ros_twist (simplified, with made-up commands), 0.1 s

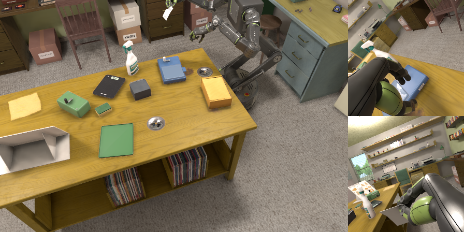R 559 -268 995, 45 83 -33, 85 -29 44, 0, tips 15 41 123, 24 48 125, 6 54 124, -10 43 56, -22 42 51. L 458 216 967, 19 -8 -98, -88 42 -21, 39, tips 15 -20 125, 23 -74 126, 6 -74 125, -10 -40 66, -21 -39 59. Base. Camera 930 1863 2125, -11 -64 -76, -98 20 -3

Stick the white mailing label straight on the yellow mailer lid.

right_twist: {linear: {x: 0.000, y: 0.000, z: 0.000}, angular: {x: 0.00, y: 0.00, z: 0.00}}
right_gripper: {position: 0.000}
right_thumb: {thumb_x: 0.000, thumb_y: 0.000, thumb_z: 0.000}
right_index: {index_x: 0.000, index_y: 0.000, index_z: 0.000}
right_middle: {middle_x: 0.000, middle_y: 0.000, middle_z: 0.000}
right_ring: {ring_x: 0.000, ring_y: 0.000, ring_z: 0.000}
right_little: {little_x: 0.000, little_y: 0.000, little_z: 0.000}
left_twist: {linear: {x: 0.000, y: 0.000, z: 0.000}, angular: {x: 0.00, y: 0.00, z: 0.00}}
left_gripper: {position: 0.039}
left_thumb: {thumb_x: 0.000, thumb_y: 0.000, thumb_z: 0.000}
left_index: {index_x: 0.000, index_y: 0.000, index_z: 0.000}
left_middle: {middle_x: 0.000, middle_y: 0.000, middle_z: 0.000}
left_ring: {ring_x: 0.000, ring_y: 0.000, ring_z: 0.000}
left_little: {little_x: 0.000, little_y: 0.000, little_z: 0.000}
cmd_vel: {linear: {x: -0.077, y: 0.308}, angular: {z: -0.10}}
